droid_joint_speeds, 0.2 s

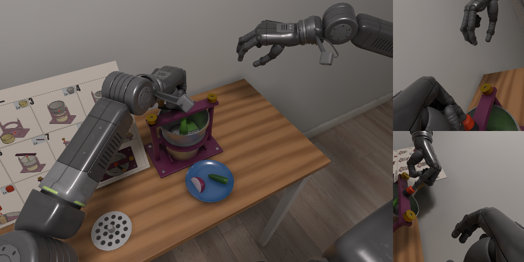R joints 86 57 -74 108 83 -36 -7, 547 -138 263, 44 25 -86, 47 76 46, 35, tips 15 22 125, 24 71 126, 6 71 125, -10 40 66, -22 39 59. L joints 74 45 -63 102 82 -46 2, 536 75 213, 18 -34 -92, -60 71 -37, 0, tips 21 -44 80, 17 -49 125, 6 -44 75, -10 -40 66, -22 -39 60. Torso joints 270. Base. Camera 73 301 666, 57 -34 -75, -48 -87 2

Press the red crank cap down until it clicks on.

[0.00, 0.01, 0.00, 0.02, -0.01, 0.00, 0.01, 0.64, 0.000, 0.000, 0.000, 0.000, 0.000, 0.000, 0.000, 0.000, 0.000, 0.000, 0.000, 0.000, 0.000, 0.000, 0.000, 0.13, 0.00, 0.06, 0.02, 0.07, -0.14, 0.06, 1.00, 0.000, 0.000, 0.000, 0.000, 0.000, 0.000, 0.000, 0.000, 0.000, 0.000, 0.000, 0.000, 0.000, 0.000, 0.000, 0.000, 0.000, 0.000, 0.00]
